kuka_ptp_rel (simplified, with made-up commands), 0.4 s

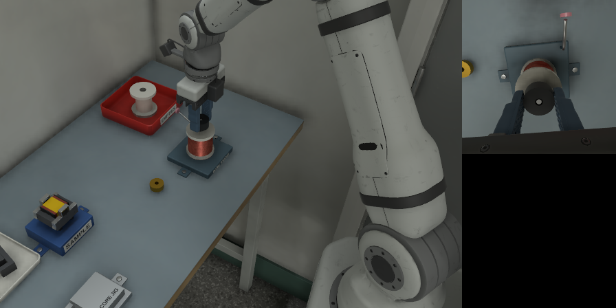R joints 35 32 105 0 43 -23, 489 -297 107, 0 0 -100, -20 -98 0, 35. Torso joints 484. Base. Camera 188 480 821, 20 -69 -70, -94 -33 5

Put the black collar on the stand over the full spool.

PTP_REL {A1 -0.01, A2 1.04, A3 0.27, A4 -0.01, A5 -1.29, A6 0.01}
GRIP(27.0)
